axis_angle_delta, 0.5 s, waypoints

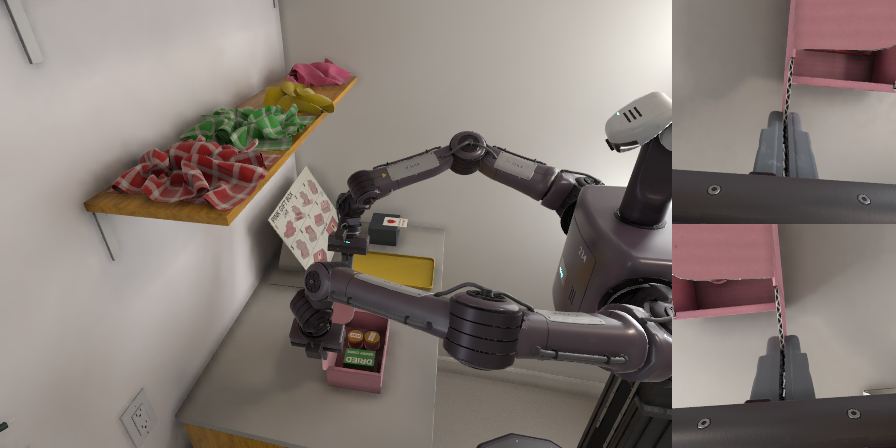R 653 -143 167, 2 31 -95, 100 1 3, 2. L 647 146 167, 4 -30 -95, -100 -3 -3, 2. Base. Camera 433 752 911, 22 -82 -53, -97 -23 -5

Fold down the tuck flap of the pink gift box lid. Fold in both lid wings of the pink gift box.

right position: -4.3 1.1 -0.7; rotation: 0.09 -0.18 -0.98 39.4; gripper: 0.0
left position: -4.2 -1.2 -0.7; rotation: -0.10 -0.19 0.98 39.4; gripper: 0.0
base: 0.0 0.0 0.0
